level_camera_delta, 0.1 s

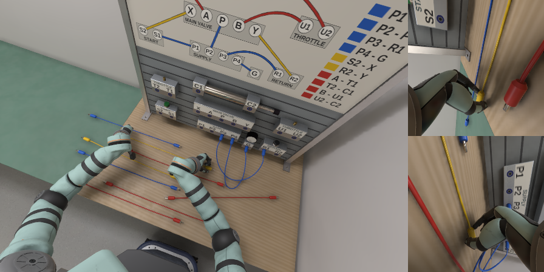R 105 797 298, 55 82 -18, 33 -1 94, 12, tips 12 22 104, 13 58 105, 5 36 62. L -291 797 440, -54 82 20, -34 0 -94, 12, tips 12 -22 104, 13 -57 105, 5 -36 63. Base. Camera 809, 9 86 50, 99 -11 0

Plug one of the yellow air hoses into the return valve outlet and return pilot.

R499502500500500500496t500503500i500497500m500500500 L500502499500500500494t500497500i500504500m500500500 B500500500
